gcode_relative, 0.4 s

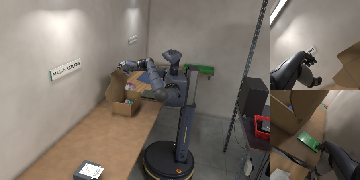R 610 -295 870, 0 1 -100, 32 95 1, 96, tips 15 -11 123, 21 103 125, 4 104 125, -13 105 122, -28 102 104. L 466 205 1252, 60 -8 -79, -79 11 -61, 50, tips 15 -14 125, 21 -79 126, 4 -80 125, -12 -80 122, -27 -82 109. Base. Camera 262 1638 1742, 7 -91 -41, -100 -9 3

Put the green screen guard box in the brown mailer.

T1 G91 G1 X4.8 Y19.4 Z-3.0
T1 M100 (index) 0.0 1.1 -0.9
T2 G91 G1 X0.0 Y0.0 Z0.0 A0.0 B0.0 C0.0 S49.7
